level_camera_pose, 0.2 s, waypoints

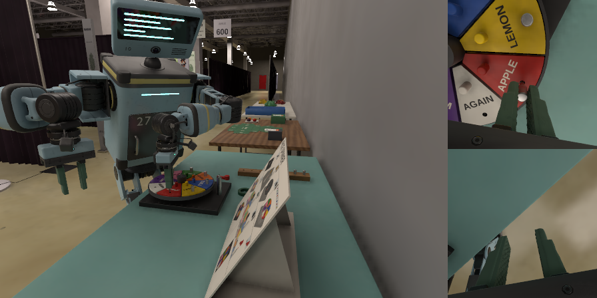R -394 264 584, 0 100 0, -68 0 -73, 32. L -190 339 775, 0 100 0, -3 0 -100, 12. Base. Camera 433, 0 27 96, 100 0 0
R401566396500600500432500427032 L453585444500600500497500400012 B500500500

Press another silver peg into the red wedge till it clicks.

L453586444500600500497500400000
